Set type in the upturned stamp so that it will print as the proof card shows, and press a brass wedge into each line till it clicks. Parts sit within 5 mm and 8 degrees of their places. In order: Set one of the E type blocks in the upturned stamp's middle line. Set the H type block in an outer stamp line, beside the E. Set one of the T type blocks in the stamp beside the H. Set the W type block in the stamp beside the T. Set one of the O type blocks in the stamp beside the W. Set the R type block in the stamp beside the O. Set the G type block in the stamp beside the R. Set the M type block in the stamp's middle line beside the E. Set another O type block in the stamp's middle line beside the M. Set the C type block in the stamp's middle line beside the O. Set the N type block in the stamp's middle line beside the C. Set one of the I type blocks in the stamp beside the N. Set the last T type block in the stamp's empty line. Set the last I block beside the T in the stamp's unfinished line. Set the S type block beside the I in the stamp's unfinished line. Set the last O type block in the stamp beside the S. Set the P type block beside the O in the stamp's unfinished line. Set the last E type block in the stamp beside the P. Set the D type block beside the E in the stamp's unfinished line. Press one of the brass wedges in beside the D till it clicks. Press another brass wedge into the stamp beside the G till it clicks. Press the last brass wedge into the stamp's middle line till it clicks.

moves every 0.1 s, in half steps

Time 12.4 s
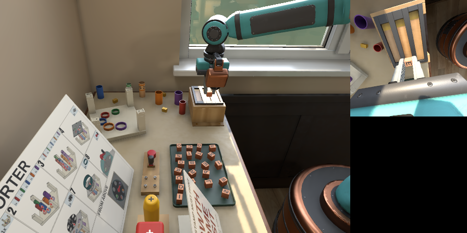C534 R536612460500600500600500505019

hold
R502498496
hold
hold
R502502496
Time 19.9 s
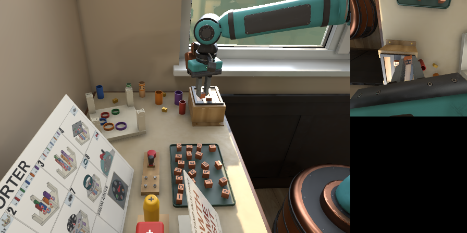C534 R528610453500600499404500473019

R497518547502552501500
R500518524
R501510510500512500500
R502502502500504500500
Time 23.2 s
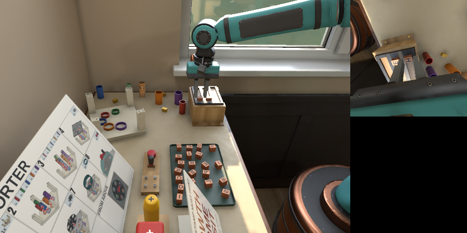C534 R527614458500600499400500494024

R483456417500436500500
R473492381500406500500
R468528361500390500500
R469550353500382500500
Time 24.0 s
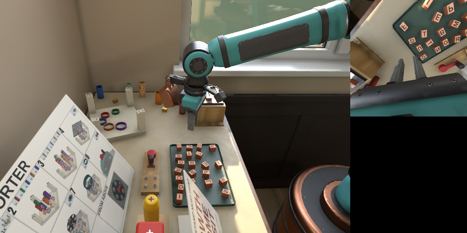C534 R517623415500600501470501405024

R475552381498404501500
R482550414498430500500
R489544445498454500500
R494530472
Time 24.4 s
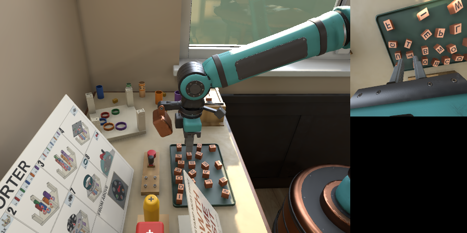C534 R514631401500600501509501400024

R499516488498490502500
hold
hold
hold
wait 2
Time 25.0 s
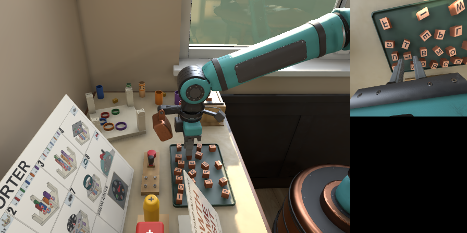C534 R513633400500600500512500401024

R502496502
hold
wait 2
R502506500
R502516502
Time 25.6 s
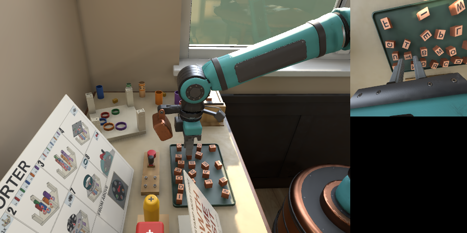C534 R513633400500600500512500401024

R502522502
R502524500
R502518500
R502514500
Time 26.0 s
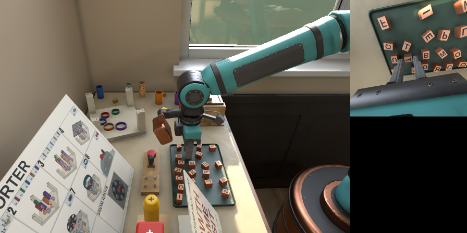C534 R514637400500600500512500401024

hold
R502502500500500500476
hold
hold
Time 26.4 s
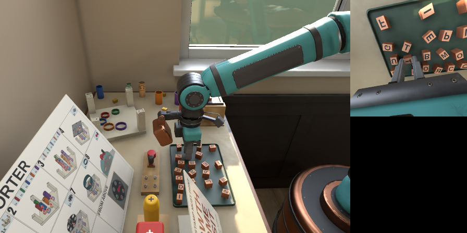C534 R514638400500600500512500401019

hold
R502494500
R502472500
R503444506500504500500
R510426537500528500500
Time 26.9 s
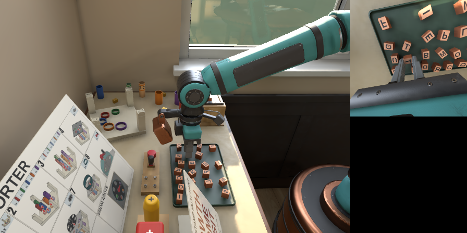C534 R514635401500600500511500401019

R518420574500556500500
R525426616500586500500
R530430640500602500500
R533432653502612500500
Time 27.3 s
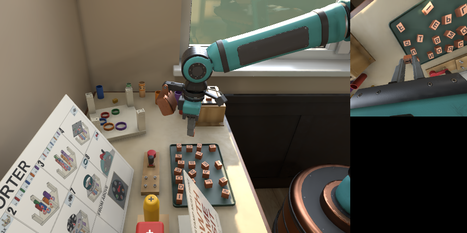C534 R517622416500600499471499404019

R536434656502616499500
R537436658502618499500
R536442656502618499500
R533458651501612499500
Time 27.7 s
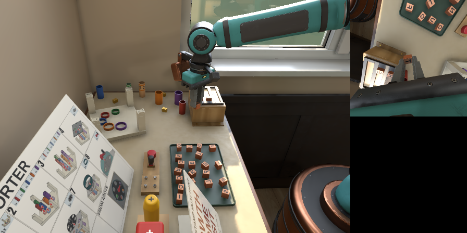C534 R522612442499600499418499443019

R530480638501602498500
R524504607501580498500
R517520574503556499500
R511520539502530498500
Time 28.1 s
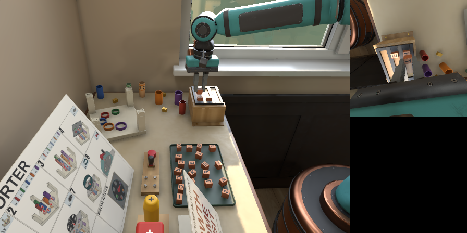C534 R526611461500600499401499489019

hold
hold
R502498500
hold
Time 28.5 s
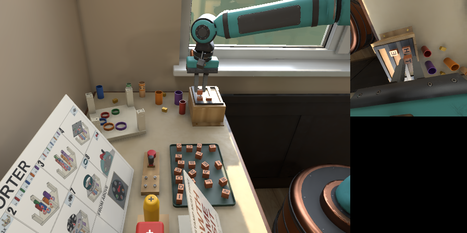C534 R527613464500600500400500495019

hold
R500504496502500500500
R500510496
R500516496
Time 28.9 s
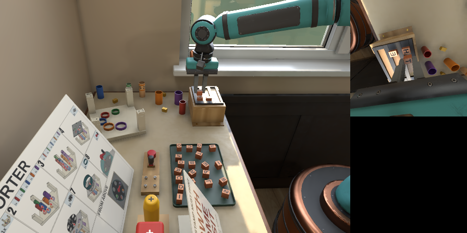C534 R527614463500600501400500495019

R502520498502500500500
R502518498
R504514498
R504508498
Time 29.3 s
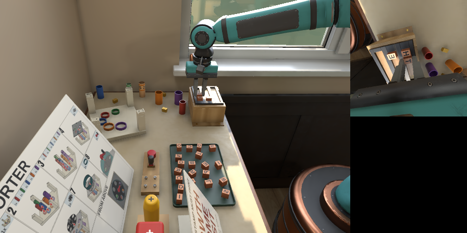C534 R527617463500600501400500495019

R504504498
R502504496
R502502494
hold
